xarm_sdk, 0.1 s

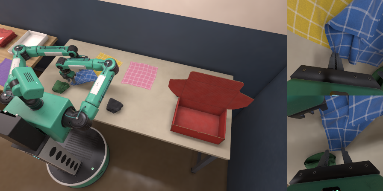R 421 80 858, -1 0 -100, -5 -100 0, 41. L 578 92 833, 0 0 -100, -100 -6 0, 2. Base. Camera -249 -738 2019, 52 15 -84, 30 -95 1
right.set_servo_cartesian([421.2, 79.6, 857.9, -179.8, 0.3, -2.8])
right.set_gripper_position(314)
left.set_servo_cartesian([577.5, 92.0, 833.3, 179.8, 0.0, -86.7])
left.set_gripper_position(17)
base.move(0.0, 0.0, 0.0)

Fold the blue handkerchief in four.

right.set_servo_cartesian([421.5, 78.9, 857.7, -179.7, 0.3, -2.8])
left.set_servo_cartesian([577.1, 92.6, 829.4, 179.6, 0.3, -86.8])
left.set_gripper_position(37)
base.move(0.1, 0.1, 0.0)
